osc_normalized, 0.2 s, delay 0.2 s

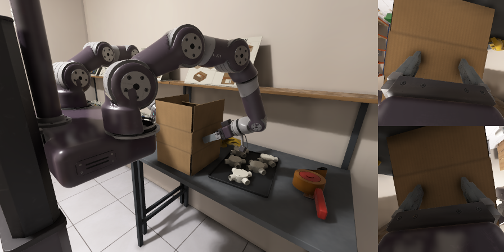R 488 -156 164, -1 87 -50, -100 -1 1, 94. L 485 101 168, 1 -86 -51, 100 1 0, 94. Base. Camera -171 -558 456, 74 60 -30, 64 -77 2

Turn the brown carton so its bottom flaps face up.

[0.000, -0.022, 0.002, 0.000, 0.000, 0.000, -1.00, 0.000, 0.025, 0.001, 0.000, 0.000, 0.000, -1.00, 0.000, 0.000, 0.000]
